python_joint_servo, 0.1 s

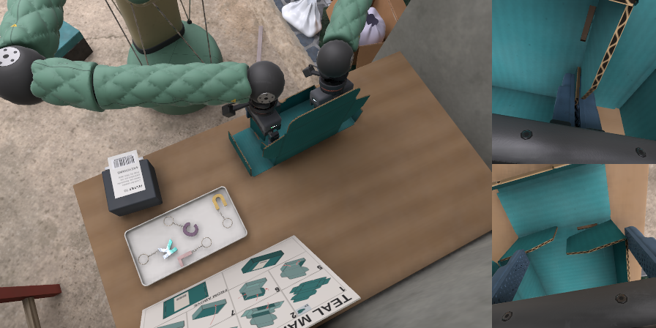R joints 99 33 -97 92 94 -87 -24, 855 -104 67, 7 -1 -100, -99 14 -7, 109. L joints 99 32 -103 89 82 -69 52, 927 101 18, 33 -4 -94, 13 99 0, 2. Torso joints 449. Base. Camera 1122 -373 849, -25 21 -94, 59 81 2
right.servo_j([1.733, 0.575, -1.686, 1.600, 1.634, -1.513, -0.415])
right.gripper.move(0.109)
left.servo_j([1.726, 0.561, -1.796, 1.560, 1.428, -1.207, 0.910])
left.gripper.move(0.002)
torso.move(0.449)
base.move(0.000, 0.000, 0.000)

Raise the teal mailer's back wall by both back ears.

right.servo_j([1.726, 0.572, -1.686, 1.585, 1.647, -1.518, -0.426])
right.gripper.move(0.106)
left.servo_j([1.725, 0.559, -1.795, 1.557, 1.433, -1.213, 0.904])
left.gripper.move(0.036)
torso.move(0.448)
